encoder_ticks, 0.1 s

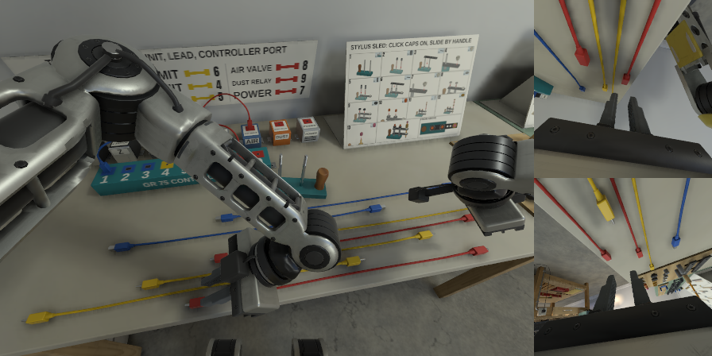R joints 108 71 -129 127 56 -101 -29, 340 -421 96, 6 -64 -77, 100 -1 9, 26. L joints 93 -8 -121 109 110 -101 32, 220 95 64, -13 75 -65, -99 -17 0, 20. Torso joints 367. Base. Head 0 48. Camera 119 0 458, 67 0 -74, 0 -100 0
3273,2852,581,3492,2690,902,1718,26,3110,1962,674,3289,3305,895,2415,20,367,0,0,2048,2047,2595

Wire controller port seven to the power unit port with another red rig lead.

3190,2882,581,3543,2582,889,1672,26,3108,1962,673,3286,3306,894,2411,20,367,0,0,2048,2047,2595
